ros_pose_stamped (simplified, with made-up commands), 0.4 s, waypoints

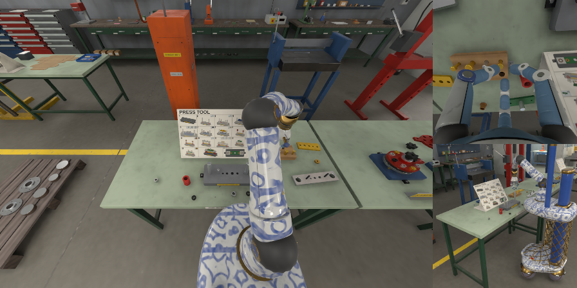R 528 -173 981, 0 1 -100, 55 84 0, 23, tips 0 -19 146, 17 9 146, -17 10 147. Base. Head 0 50. Camera 17 151 1603, 65 0 -76, 0 -100 0
pose: {position: {x: 0.5280, y: -0.1734, z: 0.9813}, orientation: {x: -0.286, y: -0.958, z: -0.002, w: 0.002}}
gripper: {position: 0.0228}
thumb: {thumb_x: 0.0000, thumb_y: -0.0190, thumb_z: 0.1465}
index: {index_x: 0.0170, index_y: 0.0091, index_z: 0.1462}
middle: {middle_x: -0.0173, middle_y: 0.0098, middle_z: 0.1471}
base: {forward: 0.0000, left: 0.0000, turn_left: 0.000}
head: {pan: 0.001, tilt: 0.869}

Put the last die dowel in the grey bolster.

pose: {position: {x: 0.5500, y: -0.2301, z: 0.9514}, orientation: {x: -0.298, y: -0.954, z: 0.002, w: 0.001}}
gripper: {position: 0.0226}
thumb: {thumb_x: 0.0000, thumb_y: -0.0191, thumb_z: 0.1465}
index: {index_x: 0.0167, index_y: 0.0090, index_z: 0.1462}
middle: {middle_x: -0.0174, middle_y: 0.0098, middle_z: 0.1471}
base: {forward: -0.0001, left: 0.0000, turn_left: 0.000}
head: {pan: -0.001, tilt: 0.869}
